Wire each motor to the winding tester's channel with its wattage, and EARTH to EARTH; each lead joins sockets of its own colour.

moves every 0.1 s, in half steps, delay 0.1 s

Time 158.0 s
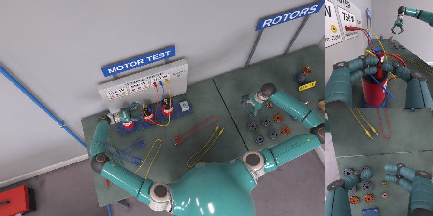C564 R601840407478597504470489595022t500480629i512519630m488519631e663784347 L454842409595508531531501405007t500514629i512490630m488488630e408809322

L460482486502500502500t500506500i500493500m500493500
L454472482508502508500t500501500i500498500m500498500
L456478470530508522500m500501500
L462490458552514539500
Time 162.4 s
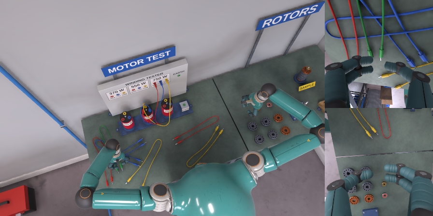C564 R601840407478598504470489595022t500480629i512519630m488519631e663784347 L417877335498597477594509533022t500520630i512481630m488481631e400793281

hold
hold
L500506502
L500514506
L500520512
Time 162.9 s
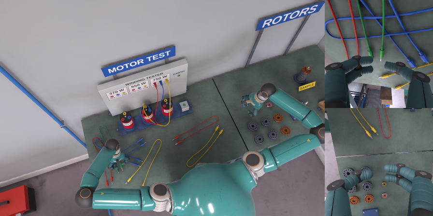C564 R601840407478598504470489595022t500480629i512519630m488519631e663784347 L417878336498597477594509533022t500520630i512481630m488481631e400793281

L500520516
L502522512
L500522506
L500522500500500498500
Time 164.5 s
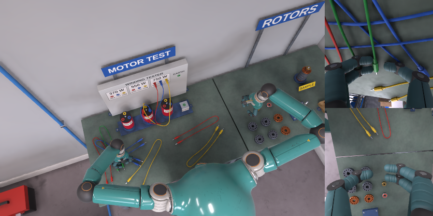C564 R601840407478598504470489595022t500480629i512519630m488519631e663784347 L421888339499597478594509533021t500518628i512480630m488481631e399799288

Lt500503502
L502502502t500497501i500505501m500505500
hold
Lt500496501i500505500m500505500
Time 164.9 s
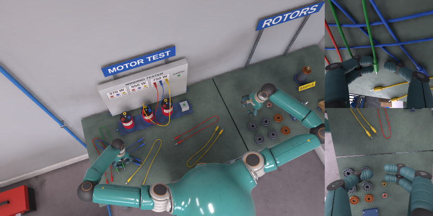C564 R601840407478598504470489595022t500480629i512519630m488519631e663784347 L421888339499598478594509532020t500518629i512481630m488482631e399799288

L500504500t500497500i500505500m500505500
Lt500497500i500505500m500505500
Lt500497500i500504500m500505500
Lt500502501i500500501m500505500
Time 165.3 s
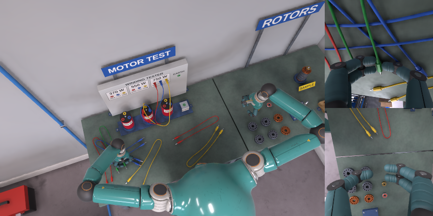C564 R601840407478598504470489595022t500480629i512519630m488519631e663784347 L421888340499598478594509532010t500514629i512487630m488488631e399799289

Lt500500499i500501500m500501499
Lt500496498i500504499m500504498
Lt500492496i500506497m500506496
L500502500t500491495i500507497m500507496
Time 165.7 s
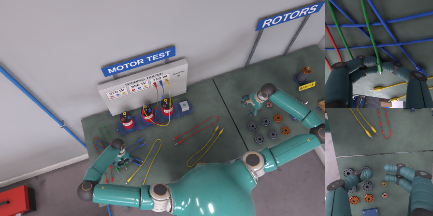C564 R601840407478598504470489595022t500480629i512519630m488519631e663784347 L421888340499598478594509532008t500514629i512488630m488491631e399799289

hold
Lt500492496
Lt500493496i500506498
Lt500492496
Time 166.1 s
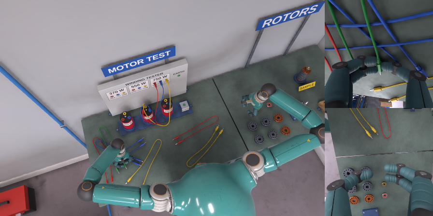C564 R601840407478598504470489595022t500480629i512519630m488519631e663784347 L421888340499597478594509532006t500513629i512489629m488491630e399799289

Lt500493496i500505498m500506497
Lt500498498i500501499m500500498
Lt500503500i500495501m500494500
Lt500505501i500494501m500492500
Lt500505501i500493501m500493501
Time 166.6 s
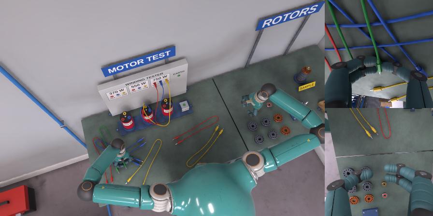C564 R601840407478598504470489595022t500480629i512519630m488519631e663784347 L421888340499597478594509532010t500514628i512488629m488488630e399799289

Lt500505502i500494502m500496501
hold
Li500497502
L500500500
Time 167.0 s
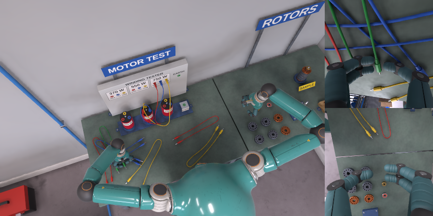C564 R601840407478598504470489595022t500480629i512519630m488519631e663784347 L421888340499597478594509532018t500518629i512483630m488483631e399799289

L500498502
L498498504t500502501
L498498502
Li500501500
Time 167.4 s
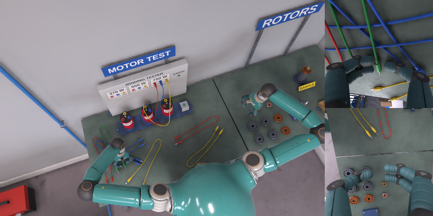C564 R601840407478598504470489595022t500480629i512519630m488519631e663784347 L421888340499597478594509532021t500520630i512481632m488483631e399799289

Lt500495500i500505499m500504500
Lt500494499i500506499m500505500
Li500506499m500505500
Lt500496500i500505500m500505500
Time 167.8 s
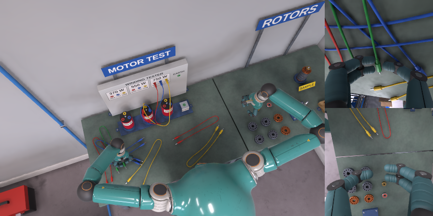C564 R601840407478598504470489595022t500480629i512519630m488519631e663784347 L421888340499597478594509532011t500515630i512486631m488487631e399799289

Lt500497500i500505500m500505500
Lt500497500i500505500m500505500
Lt500502499i500500499m500505499
Lt500497498i500503498m500503498
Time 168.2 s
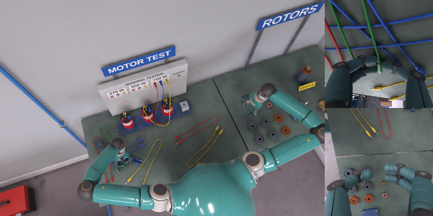C564 R601840407478598504470489595022t500480629i512519630m488519631e663784347 L421887340499597478594509532007t500513630i512489632m488490631e399799289

Lt500493496i500506497m500506497
Lt500489494i500509496m500507495
Li500508496
Lm500508495
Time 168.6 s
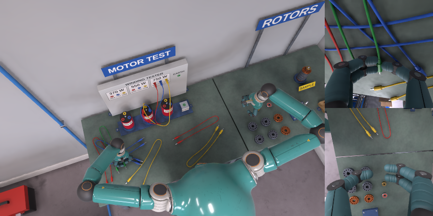C564 R601840407478598504470489595022t500480629i512519630m488519631e663784347 L421888340499597478594509532005t500513630i512491630m488491631e399799289

hold
hold
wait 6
L500496500
L500490500t500485490i500511493m500513492
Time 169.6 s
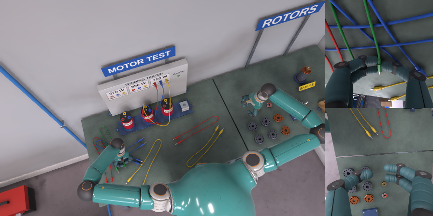C564 R601840407478598504470489595022t500480629i512519630m488519631e663784347 L421887340499597478594509532005t500513630i512491630m488491631e399799289

L500480500t500479484i500517489m500518488
L500472502t500478483m500519487
L500458502i500517489m500520487
L498446502t500478483
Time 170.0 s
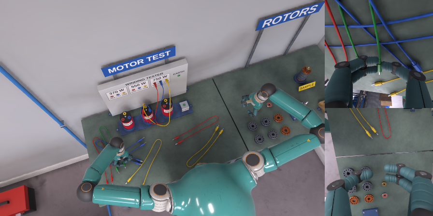C564 R601840407478598504470489595022t500480629i512519630m488519631e663784347 L421881340499597478594509532004t500513630i512492630m488491631e399797287

L496432504506506498500i500517489
L492418508514514496500
L490398508522524496500
L488382510528534496500
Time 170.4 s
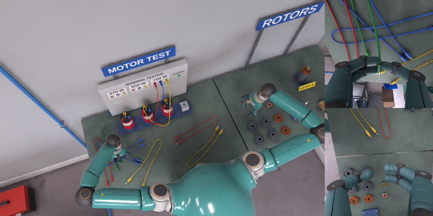C564 R601840407478598504470489595022t500480629i512519630m488519631e663784347 L420866342499599485597505526004t500512630i512492630m488491631e400792282

L486374510532540496500
L486370510534542498500
L488370510538544502500
L488370510540546506500e521490440
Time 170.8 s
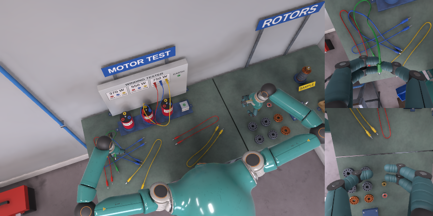C564 R601840407478598504470489595022t500480629i512519630m488519631e663784347 L417839344500599510600501497004t500512630i512492630m488491631e405784266

L486372510540546510500e517500448
L486374512542546512500e512506458
L486376512542546516500e510508466
L486374510544544520500e508510474
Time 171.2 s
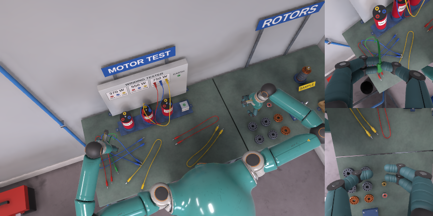C564 R601840407478598504470489595022t500480629i512519630m488519631e663784347 L414810348501591541592515465004t500512630i512492630m488491631e408783255

L488376510544542524500e504510484
L488376510544540528500e500510492
L486378512544538532500e498506498
L486378512544534534500e494504508
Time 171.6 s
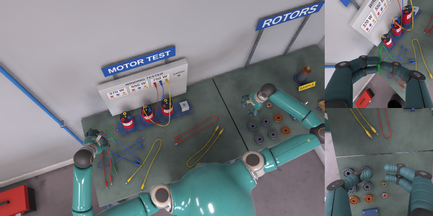C564 R601840407478598504470489595022t500480629i512519630m488519631e663784347 L411779351502570571569551448004t500512630i512493630m488491631e409786251

L486376512544530536500e492502516
L486376512544528538500e492498522
L488378514542524538500e490496528
L490382512540518536500e490492534
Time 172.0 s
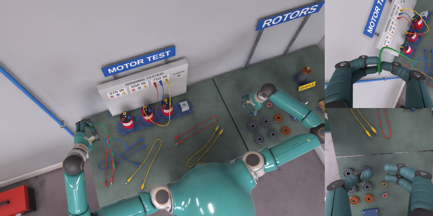C564 R601840407478598504470489595022t500480629i512519630m488519631e663784347 L408751354503545589540582458004t500512630i512493630m488491631e407785256

L496396510534514532500
L506412506528510528500
L520426502524506524500
L534442498522504520500
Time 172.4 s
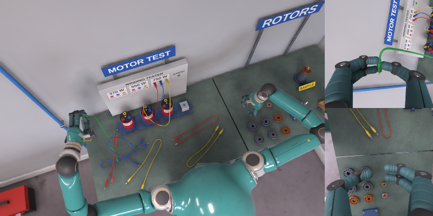C564 R601840407478598504470489595022t500480629i512519630m488519631e663784347 L408733356503527596519594473004t500512630i512493630m488491631e406783262

L552458495520504518500
L568470491520504518500
L588484485516502516500
L604498479512502512500
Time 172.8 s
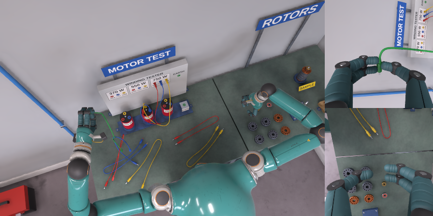C564 R601840407478598504470489595022t500480629i512519630m488519631e663784347 L421724354503513599505599487004t500512630i512493630m488491631e406782263

L620506475
L630510475502502502500
L632510475
L624510477e507450580
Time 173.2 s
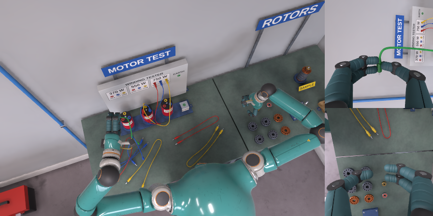C564 R601840407478598504470489595022t500480629i512519630m488519631e663784347 L447725349503509600500600491004t500512630i512493630m488491631e406780267

L606508479
L584504483
L558504489
L536502494
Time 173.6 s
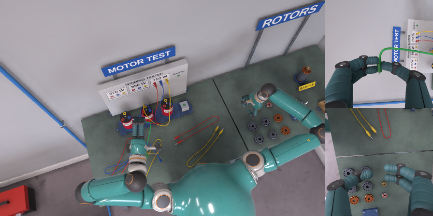C564 R601840407478598504470489595022t500480629i512519630m488519631e663784347 L469726344503509600499600491004t500512630i512493630m488491631e408769283

L516502498
hold
L500500500
hold
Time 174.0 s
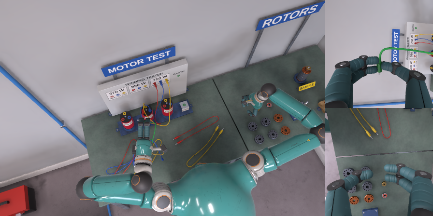C564 R601840407478598504470489595022t500480629i512519630m488519631e663784347 L472727344503509600500600491004t500512630i512493630m488491631e410766287

hold
hold
hold
hold
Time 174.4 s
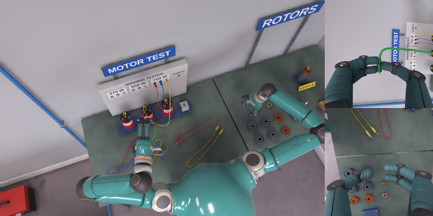C564 R601840407478598504470489595022t500480629i512519630m488519631e663784347 L472727344503509600500600491004t500512630i512493630m488491631e410766287

hold
hold
hold
hold
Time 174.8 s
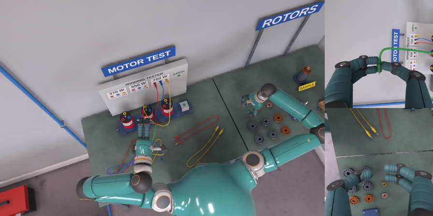C564 R601840407478598504470489595022t500480629i512519630m488519631e663784347 L472727344503509600500600491004t500512630i512493630m488491631e410766287

hold
hold
hold
hold
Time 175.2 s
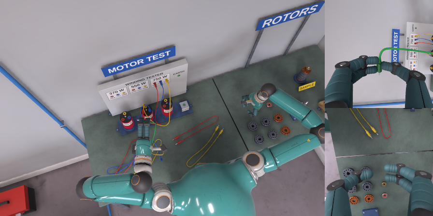C564 R601840407478598504470489595022t500480629i512519630m488519631e663784347 L472727344503509600500600491004t500512630i512493630m488491631e410766287

hold
hold
hold
hold
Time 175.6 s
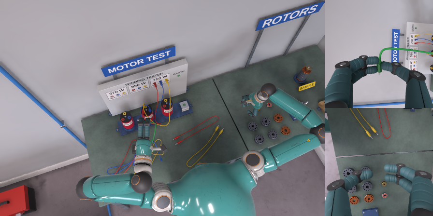C564 R601840407478598504470489595022t500480629i512519630m488519631e663784347 L472727344503509600500600491004t500512630i512493630m488491631e410766287

hold
hold
hold
hold
